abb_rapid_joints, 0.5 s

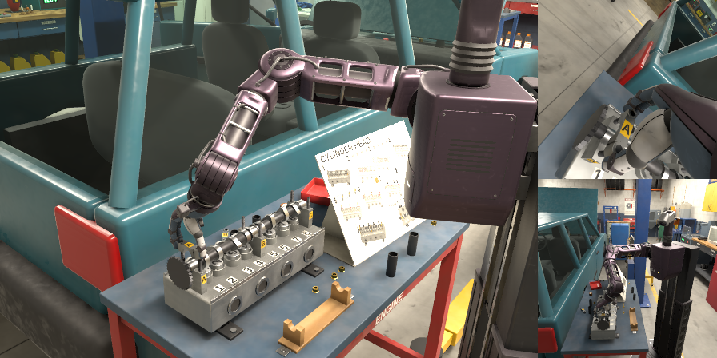R joints 98 4 -123 87 71 -75 123, 528 15 995, -9 4 -99, 82 -56 -10, 62, tips 13 0 104, 20 75 105, 5 75 106, -9 34 52, -18 33 47. Torso joints 775. Base. Camera 223 878 1559, 15 -90 -41, -98 -18 2
MoveAbsJ [97.9,4.4,-122.6,86.9,71.4,-74.5,123.0], vmax, fine, tool0;
g_MoveTo 62.1;
Set_thumb [12.7,0.2,104.4];
Set_index [20.4,75.0,105.1];
Set_middle [5.4,75.0,105.6];
Set_ring [-8.5,34.0,52.0];
Set_little [-17.7,33.4,46.8];
Set_torso [774.7];
Set_base [0.0,0.0,0.0];

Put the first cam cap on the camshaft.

MoveAbsJ [99.6,4.2,-124.6,93.1,64.2,-75.6,128.8], vmax, fine, tool0;
g_MoveTo 47.2;
Set_thumb [12.8,5.0,105.4];
Set_index [20.0,71.9,106.0];
Set_middle [5.4,72.7,105.5];
Set_ring [-8.6,34.1,51.8];
Set_little [-17.3,33.3,46.7];
Set_base [0.1,-0.2,0.0];
